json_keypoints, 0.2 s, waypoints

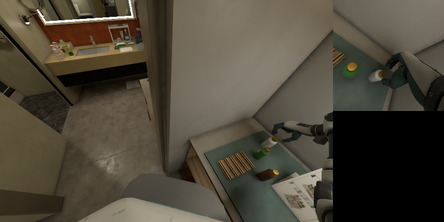R 494 -552 155, 0 0 -100, 85 53 0, 37, tips 15 21 124, 24 73 125, 6 73 125, -10 40 66, -21 39 59. Base. Camera 69 9 718, 65 13 -75, 20 -98 0
{"arm": {"points": [494.6, -552.2, 274.8, 470.4, -567.0, 154.8, 518.4, -537.0, 154.8], "thumb": [15.0, 21.2, 124.5], "index": [23.7, 72.9, 125.0], "middle": [6.4, 72.8, 124.9], "ring": [-10.0, 40.0, 65.8], "little": [-21.2, 38.9, 59.1]}, "base": [0.0, 0.0, 0.000]}

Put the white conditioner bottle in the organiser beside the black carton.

{"arm": {"points": [495.2, -552.0, 274.5, 470.2, -567.2, 154.6, 519.7, -536.3, 154.5], "thumb": [15.2, 19.8, 124.0], "index": [23.7, 73.0, 125.6], "middle": [6.4, 72.9, 124.9], "ring": [-10.2, 40.1, 66.6], "little": [-21.5, 38.9, 59.7]}}
